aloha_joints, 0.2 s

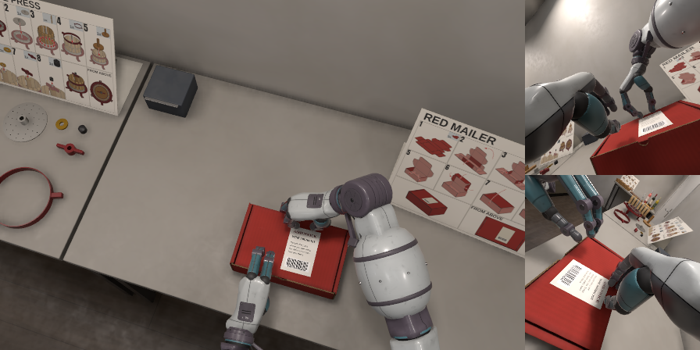R joints 72 27 -43 88 81 -87 -53, 721 -50 905, 0 0 -100, -11 99 0, 24, tips 22 37 153, 30 80 154, 6 82 154. L joints 28 18 -51 129 -66 -69 66, 583 3 949, 81 10 -57, -56 -13 -82, 22, tips 22 -37 154, 30 -79 155, 6 -79 155. Torso joints 472. Base. Camera 325 -127 2194, 35 16 -92, 35 -94 -3
[0.480, 0.317, -0.887, 2.254, -1.148, -1.211, 1.146, 0.19, 0.022, -0.037, 0.154, 0.030, -0.079, 0.155, 0.006, -0.079, 0.155, 1.262, 0.473, -0.753, 1.537, 1.421, -1.519, -0.923, 0.20, 0.022, 0.037, 0.153, 0.030, 0.080, 0.154, 0.006, 0.082, 0.154, 0.472, 0.000, 0.000, 0.000]

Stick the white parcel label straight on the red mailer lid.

[0.482, 0.314, -0.886, 2.251, -1.149, -1.212, 1.145, 0.19, 0.022, -0.036, 0.154, 0.030, -0.080, 0.155, 0.006, -0.079, 0.154, 1.256, 0.473, -0.753, 1.530, 1.419, -1.513, -0.932, 0.30, 0.020, 0.029, 0.154, 0.030, 0.086, 0.155, 0.006, 0.082, 0.154, 0.472, 0.000, 0.000, 0.000]
